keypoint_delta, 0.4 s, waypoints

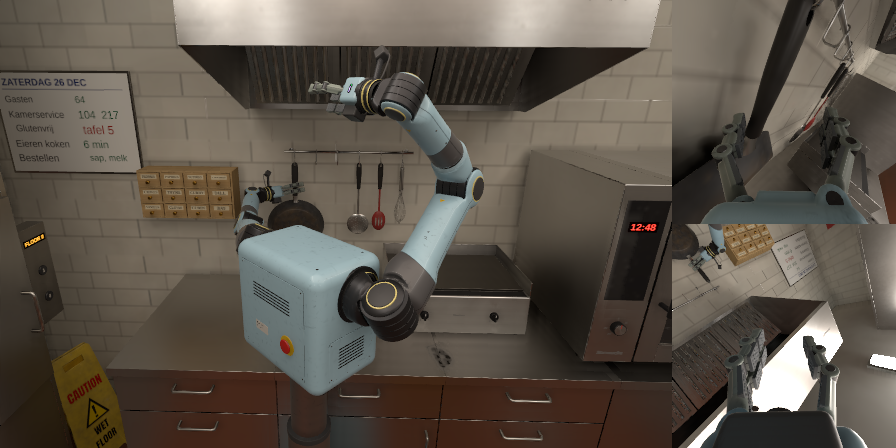R -28 28 943, -64 2 76, -68 -47 -56, 50. L -174 470 1857, 81 0 58, 54 -39 -75, 90. Camera 963, 0 33 95, 100 -1 0

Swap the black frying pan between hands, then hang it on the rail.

R500500500 L486502491505499494492500509
